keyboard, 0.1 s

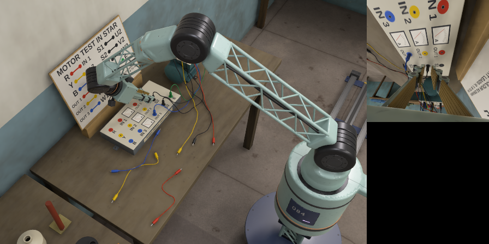R -173 1386 1242, 47 77 43, -67 0 74, 24. Base. Camera 2281, 0 78 62, 100 1 0

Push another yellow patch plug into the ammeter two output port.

> r11 s6 k2 q1 j2
